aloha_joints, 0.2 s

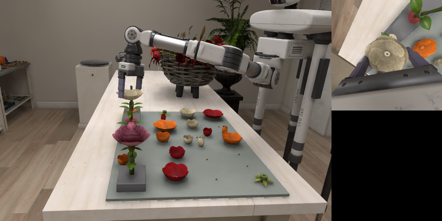R joints -33 107 88 61 -96 -97 17, 897 37 1104, 11 11 -99, -70 -69 -16, 101. Torso joints 669. Base. Camera 1053 999 1381, -29 -90 -33, -96 29 4
[-0.575, 1.870, 1.544, 1.068, -1.669, -1.690, 0.298, 0.92, 0.669, 0.000, 0.000, 0.000]

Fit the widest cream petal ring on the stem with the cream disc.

[-0.580, 1.862, 1.545, 1.082, -1.663, -1.683, 0.290, 0.91, 0.669, 0.000, 0.000, 0.000]
